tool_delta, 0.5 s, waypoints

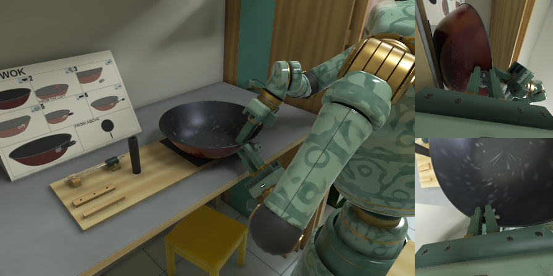R 98 439 751, -51 85 -12, 51 42 75, 9. L 106 461 727, -55 -56 62, 50 -82 -30, 17. Base. Camera 537, 0 50 87, 100 -1 0

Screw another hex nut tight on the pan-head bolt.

R500500500500500500498 L500499501500500466495 B500500500
